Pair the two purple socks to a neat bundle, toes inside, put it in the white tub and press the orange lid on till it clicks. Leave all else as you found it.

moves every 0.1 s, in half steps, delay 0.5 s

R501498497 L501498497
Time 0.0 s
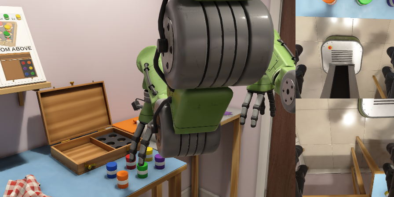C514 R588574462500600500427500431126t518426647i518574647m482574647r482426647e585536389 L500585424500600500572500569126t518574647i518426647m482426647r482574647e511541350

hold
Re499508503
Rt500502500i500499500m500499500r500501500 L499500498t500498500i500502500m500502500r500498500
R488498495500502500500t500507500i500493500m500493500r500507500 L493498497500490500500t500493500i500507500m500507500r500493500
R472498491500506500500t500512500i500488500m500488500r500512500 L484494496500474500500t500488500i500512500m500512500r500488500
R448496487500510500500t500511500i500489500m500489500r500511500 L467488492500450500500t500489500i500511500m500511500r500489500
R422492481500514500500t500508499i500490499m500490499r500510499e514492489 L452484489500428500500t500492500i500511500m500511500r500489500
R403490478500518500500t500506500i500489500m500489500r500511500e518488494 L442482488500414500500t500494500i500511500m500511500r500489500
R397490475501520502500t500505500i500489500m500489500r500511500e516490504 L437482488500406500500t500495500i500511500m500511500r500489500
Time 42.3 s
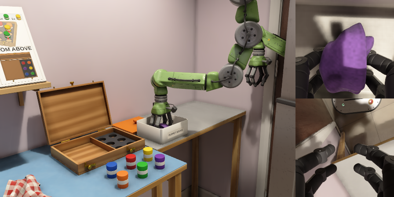C514 R641572598500600500406500467029t518478647i518522646m482523646r482478646e689536545 L510616545500600500428500431025t518522646i518481647m482481647r482520646e582547519

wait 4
Lt500502501i500497501m500497501r500503501
Lt500513502i500485502m500485502r500514502
Lt500525501i500472501m500472501r500527501
Lt500526499i500471499m500471499r500528499
Lt500521498i500478498r500523498
L502500499t500514498i500490498r500511498
Lt500505499r500503499
Lt500498500
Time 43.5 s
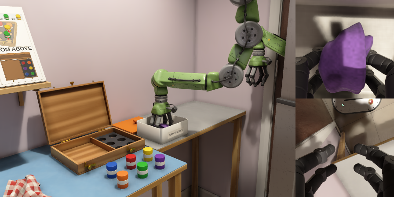C514 R641572598500600500406500467029t518478647i518522646m482523646r482478646e689536545 L510617545500600500428500431033t518526647i518477648m482477648r482524647e582547519

L502494499t500496501
L502486499
L500470500
L500448500
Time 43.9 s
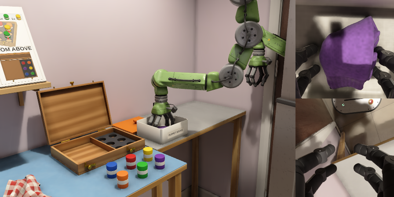C514 R641572598500600500406500467029t518478647i518522646m482523646r482478646e689536545 L510617545500600500428500431090t518555646i518448647m482449647r482553646e582547519

L502430499
L502414499
L500418500
L500434500
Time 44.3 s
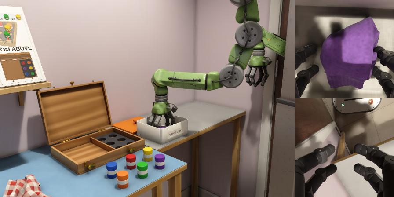C514 R641572598500600500406500467029t518478647i518522646m482523646r482478646e689536545 L510616545500600500428500431089t518553647i518448646m482448647r482552646e582547519

L502460499
L500482500
hold
hold
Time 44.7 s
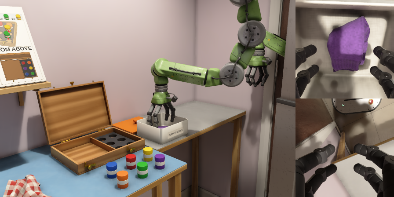C514 R641572598500600500406500467029t518478647i518522646m482523646r482478646e689536545 L510602545499600500428500431089t518552647i518448646m482448647r482552646e583545519

L492498510t500495500i500506500m500505500r500493500
L479498524t500489500i500512500m500511500r500487500
L459500545t500489500i500513501m500512500r500487501
L444500563t500492500i500513501m500512500r500487501
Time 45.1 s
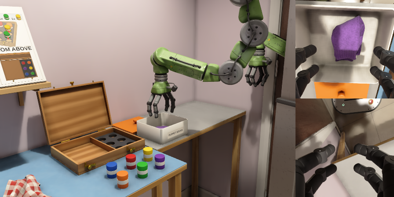C514 R641572598500600500406500467029t518478647i518522646m482523646r482478646e689536545 L510592545500600500428500431089t518552647i518448646m482448647r482552646e581544519

L433498575t500496500i500512500m500512500r500488500
L429498580t500496500i500512500m500512500r500488500
L429504580t500492500i500506500m500505500r500495500
L433512575t500488500i500505500m500505500r500496500
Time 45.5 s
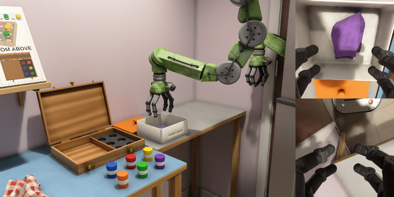C514 R641572598500600500406500467029t518478647i518522646m482523646r482478646e689536545 L508592548500600500428500431078t518547647i518453646m482453647r482546646e578543520

L440526568t500497499i500505499m500505499r500495499
L447536559t500495498i500512497m500513497r500488497
L463536543t500499500i500501500m500501500r500499500
L477526528502498503500t500494499i500504499m500503499r500497499
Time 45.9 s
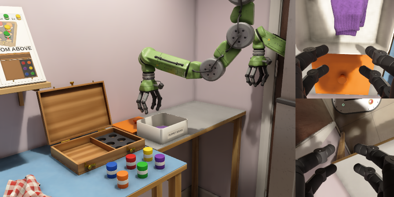C514 R641572598500600500406500467029t518478647i518522646m482523646r482478646e689536545 L494593562501600500428500431055t518539647i518468647m482467647r482531647e562540529

L491512512t500500501i500494501m500495501r500505501
Lt500499501i500496501m500497501r500504501
hold
hold
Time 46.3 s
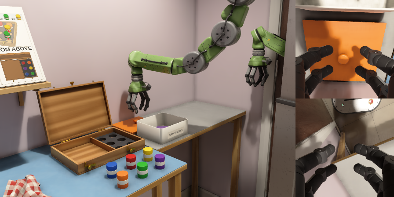C514 R641572598500600500406500467029t518478647i518522646m482523646r482478646e689536544 L481598577501600499428500431038t518531646i518476646m482475646r482524646e547534540

L502514499
L501530502500502500500
L502540503
L504542502
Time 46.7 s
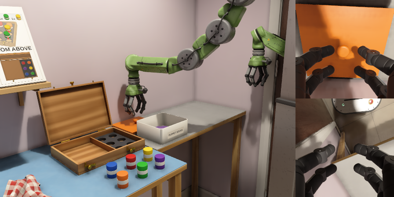C514 R641572598500600500406500467029t518478647i518522646m482523646r482478646e690536544 L477602581500600500428500430037t518528646i518475646m482474646r482525646e544531542

L502536499
L503524498
L503510498
hold
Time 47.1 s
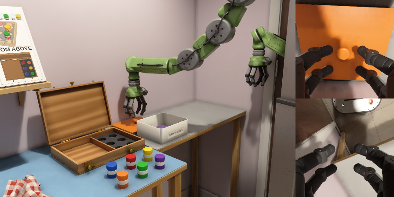C514 R641572598500600500406500467029t518478647i518522646m482523646r482478646e689536544 L477605581500600500428500431037t518527647i518474647m482473647r482527646e543531543

L502498499
hold
Lt500497500i500503500m500503500r500497500
Lt500495500i500505500m500505500r500495500
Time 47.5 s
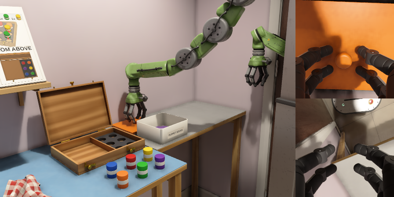C514 R641572598500600500406500467029t518478647i518522646m482523646r482478646e689536544 L477613582500600500428500431037t518527647i518474647m482473647r482527646e542530544

Lt500494500i500505500m500505500
Lt500495500i500505500m500505500r500495500
Lt500495500i500505500m500505500r500495500
Lt500495500i500505500m500505500r500495500
Lt500495500i500505500m500505500r500495500
Lt500495500i500505500m500505500r500495500
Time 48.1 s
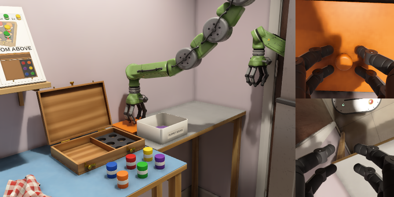C514 R641572598500600500406500467029t518478647i518522646m482523646r482478646e689536544 L477613582500600500428500431032t518524647i518476647m482475647r482524646e542530544

Lt500495500i500505500m500505500r500495500
Lt500495500i500505500m500505500r500495500
Lt500495500i500506500m500505500r500495500
Lt500495500i500506500m500501500r500495500
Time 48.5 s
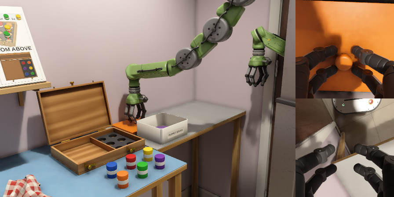C514 R641572598500600500406500467029t518478647i518522646m482523646r482478646e689536544 L477613582500600500428500431020t518518647i518482647m482481647r482519647e542530544

Lt500495500i500506500r500495500
Lt500498499i500503499m500503499r500498499
Lt500493497i500510495m500512496r500490496
Lt500488494i500518491m500520492r500483492
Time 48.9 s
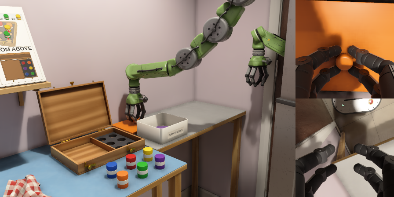C514 R641572598500600500406500467029t518478647i518522646m482523646r482478646e689536544 L477613582500600500428500431008t518511647i518487647m482487647r482513647e542530544

L502496499t500486493i500521489m500522490r500479490
L502486499
L502470499
L502448499
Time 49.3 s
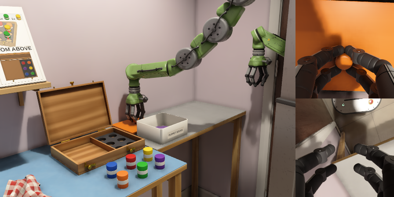C514 R641572598500600500406500467029t518478647i518522646m482523646r482478646e689536544 L477613582500600500428500431000t519507647i518492648m482487647r482510647e542530544

L502428499
L503420501
L503422501
L502440499
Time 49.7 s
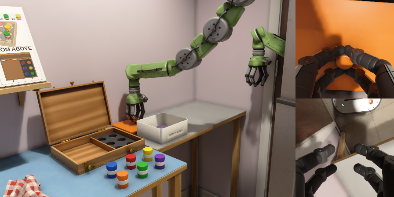C514 R641572598500600500406500467029t518478647i518522646m482523646r482478646e689536544 L477613582500600500428500431000t519505646i518494646m482494645r482506646e542531543

L502458499
L502478499
hold
hold
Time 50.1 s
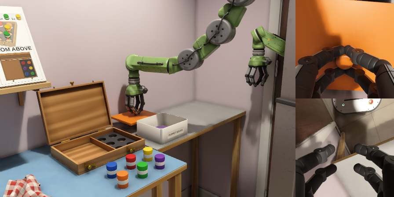C514 R641572598500600500406500467029t518478647i518522646m482523646r482478646e689536544 L477600582499600501428500431000t519505646i518494646m482494645r482506646e544531542

hold
hold
hold
hold
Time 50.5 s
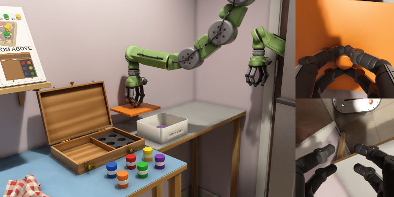C514 R641572598500600500406500467029t518478647i518522646m482523646r482478646e689536544 L477591582499600500428500431000t519505646i518494646m482494645r482506646e544530542

L504496500
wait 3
L510498489
L522498478
L538498461
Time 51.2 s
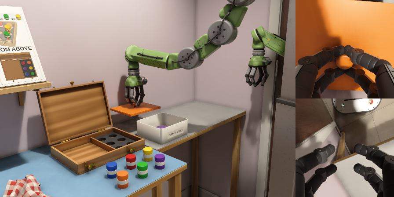C514 R641572598500600500406500467029t518478647i518522646m482523646r482478646e689536544 L477590582500600500428500431000t519505646i518494646m482494645r482506646e544530542

L551498449500498500500
L562498435501498502500
L568498430
L569498429502498499500
L569500429
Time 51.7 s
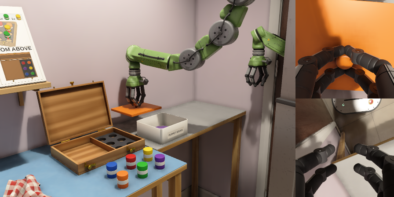C514 R640572598500600500406500467029t518478647i518522646m482523646r482478646e689536544 L479590580500600500428500431000t519505646i518494646m482494645r482506646e546532541

L569502429500498500500
L566502431
L556504441500498500500
L541508455
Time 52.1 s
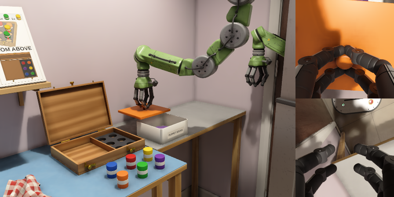C514 R641572598500600500406500467029t518478647i518522646m482523646r482478646e689536544 L491590567498600501429500430000t519505646i518494646m482494645r482506646e560539531

L526512473
L513510487
L504506495
hold
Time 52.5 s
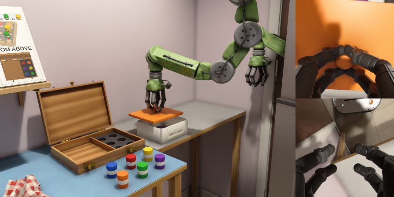C514 R641572598500600500406500467029t518478647i518522646m482523646r482478646e689536545 L505590553498600502430500429000t519505646i518494646m482494645r482506646e576543522

hold
hold
L501500502500498500500
L499502503
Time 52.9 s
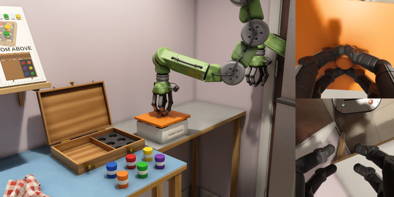C514 R641572598500600500406500467029t518478647i518522646m482523646r482478646e689536545 L511592546498600502430500428000t519505646i518494646m482494645r482506646e583544519

L498506501
L500510500
L502514499
L502514499
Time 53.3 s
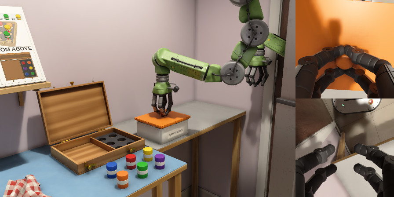C514 R641572598500600500406500467029t518478647i518522646m482523646r482478646e689536545 L511593546498600502430500428000t519505646i518494646m482494645r482506646e583544519

L502508499
hold
hold
L502508499
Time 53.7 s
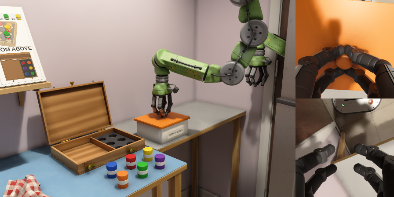C514 R641572598500600500406500467029t518478647i518522646m482523646r482478646e689536545 L511594547498600502431500428000t519505646i518494646m482494645r482506646e583544519

L502516499
L502522499
L502528499
L500524500
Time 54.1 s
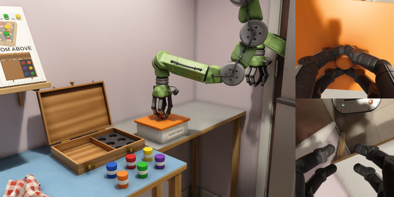C514 R641572598500600500406500467029t518478647i518522646m482523646r482478646e689536545 L511596547498600502431500428000t519505646i518494646m482495645r482506646e583545519

L500530500
L502530499
R494500501
Li500519491
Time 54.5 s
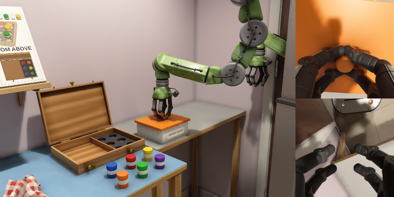C514 R641572598500600500406500467029t518478647i518522646m482523646r482478646e689536545 L511598547498600502431500428000t519504646i518494646m482495645r482506645e583545519

hold
hold
hold
hold
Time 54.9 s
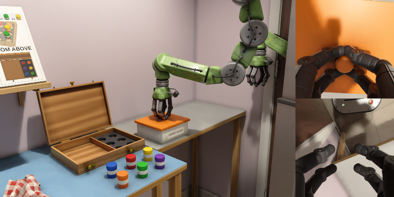C514 R642572598499600500406500467029t518478647i518522646m482523646r482478646e689536545 L511599547498600501431500428000t519504645i518494645m482495645r482506645e582545519

L502522499m500516492r500484492
L502516499t499498498i500509496m500506496r500493495
L502510499t499515502i500489501m500487501r500513501
L502504499t499525502i500475502m500474502r500526502
L501494497t500524503i500473503m500474502r500527502
L501490497t500526502i500474502m500477501r500524501
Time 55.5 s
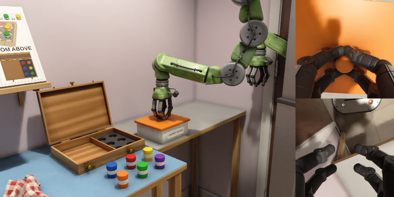C514 R642572598500600500406500467029t518478647i518522646m482523646r482478646e689536545 L511599547498600501431500428000t519504645i518494645m482495645r482506645e582545519

Lt500518500i500482500m500490500r500516500
L499492498t500505500i500495500m500497500r500504500
L502480499t500497500i500502500m500501500r500498500
L500462500t500494500i500505500r500496500
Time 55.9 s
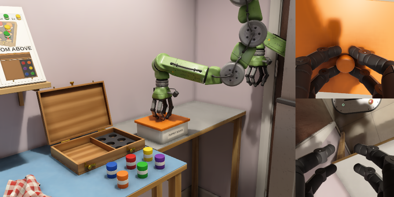C514 R641572598500600500406500467029t518478647i518522646m482523646r482478646e689536545 L511599547499600502431500428021t518519645i518482646m482480646r482519646e583545519

L490440503m500501500
L481422507
L466416513
L456422517
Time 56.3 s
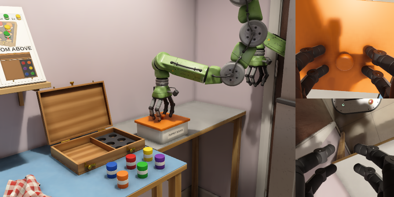C514 R641572598500600500406500467029t518478647i518522646m482523646r482478646e689536545 L511597546499600502431500428059t518538647i518462647m482465647r482537647e583545519

L460438515
L473458509
L489478504e485480506
Le497490502
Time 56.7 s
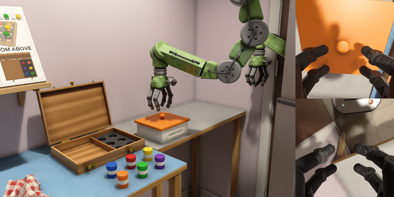C514 R641572598500600500406500467029t518478647i518522646m482523646r482478646e689536545 L508583548498600502431500428051t518533647i518466647m482466647r482534647e580542520

L502498499
hold
hold
hold
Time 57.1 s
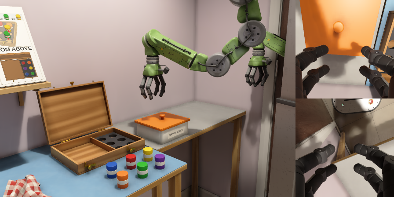C514 R641572598500600500406500467029t518478647i518522646m482523646r482478646e689536545 L500572550499600502431500428050t518533647i518467647m482466647r482534647e570536524

hold
hold
hold
hold
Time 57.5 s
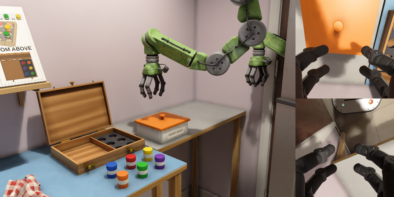C514 R641572598500600500406500467029t518478647i518522646m482523646r482478646e689536545 L500572550498600502431500428050t518533647i518467647m482466647r482534647e569535524

hold
hold
hold
hold
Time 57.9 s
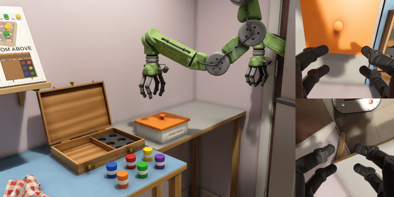C514 R641572598500600500406500467029t518478647i518522646m482523646r482478646e689536545 L500572550498600502431500428050t518533647i518467647m482466647r482534647e569535524

hold
hold
hold
hold
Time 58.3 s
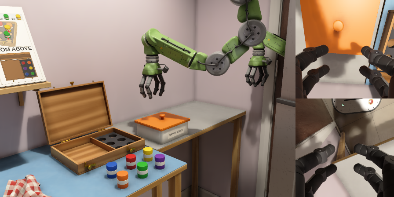C514 R641572598500600500406500467029t518478647i518522646m482523646r482478646e689536545 L500572550498600502431500428050t518533647i518467647m482466647r482534647e569535524

done
